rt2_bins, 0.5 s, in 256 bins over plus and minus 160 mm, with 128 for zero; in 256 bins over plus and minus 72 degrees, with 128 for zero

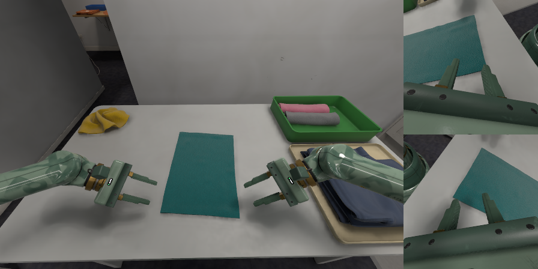R 392 -147 84, -9 78 -62, 79 43 43, 43. L 400 153 78, -3 -84 -54, -86 29 -41, 43. Base. Head 0 45. Camera 193 0 521, 71 0 -71, 0 -100 0

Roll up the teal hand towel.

0 130 131 123 132 153 108 155 131 124 125 126 148 141 154 128 128 128 128 128
